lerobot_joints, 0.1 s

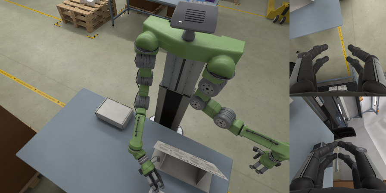R joints -20 -2 35 61 80 -53 -31, 597 163 995, 46 86 -23, 47 -1 88, 0, tips 19 -5 146, 18 8 146, -18 6 146, -18 -7 146. L joints 74 -6 78 35 51 -136 -39, 205 640 970, 0 0 -100, -96 27 0, 50, tips 19 33 147, 18 -33 147, -18 -33 147, -18 33 147. Torso joints 768. Base. Camera 734 117 1959, -54 -26 -80, -46 89 2
{"right_j1.pos": -19.9, "right_j2.pos": -1.6, "right_j3.pos": 35.1, "right_j4.pos": 61.2, "right_j5.pos": 79.8, "right_j6.pos": -52.6, "right_j7.pos": -30.5, "right_grip.pos": 0, "right_thumb_x.pos": 18.6, "right_thumb_y.pos": -5.1, "right_thumb_z.pos": 146.3, "right_index_x.pos": 18.4, "right_index_y.pos": 8.0, "right_index_z.pos": 145.8, "right_middle_x.pos": -18.4, "right_middle_y.pos": 6.2, "right_middle_z.pos": 146.0, "right_ring_x.pos": -18.4, "right_ring_y.pos": -6.8, "right_ring_z.pos": 146.5, "left_j1.pos": 74.3, "left_j2.pos": -5.5, "left_j3.pos": 77.5, "left_j4.pos": 34.7, "left_j5.pos": 50.7, "left_j6.pos": -135.5, "left_j7.pos": -39.2, "left_grip.pos": 39, "left_thumb_x.pos": 18.8, "left_thumb_y.pos": 33.1, "left_thumb_z.pos": 147.0, "left_index_x.pos": 18.4, "left_index_y.pos": -32.6, "left_index_z.pos": 146.8, "left_middle_x.pos": -18.4, "left_middle_y.pos": -32.9, "left_middle_z.pos": 146.6, "left_ring_x.pos": -18.4, "left_ring_y.pos": 32.8, "left_ring_z.pos": 146.8, "t1.pos": 767.8, "forward.pos": 0.0, "left.pos": 0.0, "turn_left.pos": 0.0}

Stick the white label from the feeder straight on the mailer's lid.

{"right_j1.pos": -15.3, "right_j2.pos": -2.3, "right_j3.pos": 37.0, "right_j4.pos": 61.8, "right_j5.pos": 83.5, "right_j6.pos": -62.7, "right_j7.pos": -27.0, "right_grip.pos": 0, "right_thumb_x.pos": 18.6, "right_thumb_y.pos": -2.6, "right_thumb_z.pos": 145.3, "right_index_x.pos": 18.4, "right_index_y.pos": 4.6, "right_index_z.pos": 144.2, "right_middle_x.pos": -18.4, "right_middle_y.pos": 2.2, "right_middle_z.pos": 144.5, "right_ring_x.pos": -18.4, "right_ring_y.pos": -2.7, "right_ring_z.pos": 144.7, "left_j1.pos": 74.3, "left_j2.pos": -5.6, "left_j3.pos": 77.7, "left_j4.pos": 34.8, "left_j5.pos": 50.7, "left_j6.pos": -135.6, "left_j7.pos": -39.1, "left_grip.pos": 39, "left_thumb_x.pos": 18.8, "left_thumb_y.pos": 33.1, "left_thumb_z.pos": 147.1, "left_index_x.pos": 18.4, "left_index_y.pos": -32.9, "left_index_z.pos": 147.1, "left_middle_x.pos": -18.4, "left_middle_y.pos": -32.4, "left_middle_z.pos": 145.8, "left_ring_x.pos": -18.4, "left_ring_y.pos": 33.1, "left_ring_z.pos": 146.9, "t1.pos": 767.8, "forward.pos": -0.2, "left.pos": -0.2, "turn_left.pos": 0.0}
